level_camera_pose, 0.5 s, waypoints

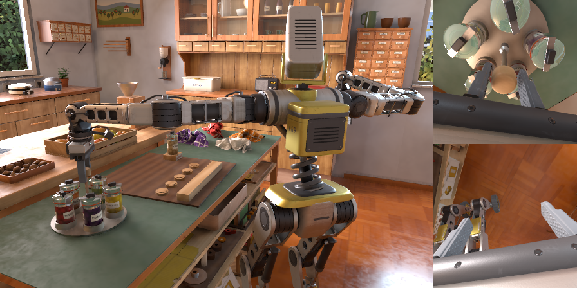R 577 327 1516, 0 100 0, 96 0 28, 110. L -423 399 1001, -1 100 0, 10 0 -100, 42. Base. Camera 555, 0 28 96, 100 -1 0
R644582629500600500596500528110 L394600500499600500510500400042 B500500500

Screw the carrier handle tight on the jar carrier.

L394600501500600499586500450041
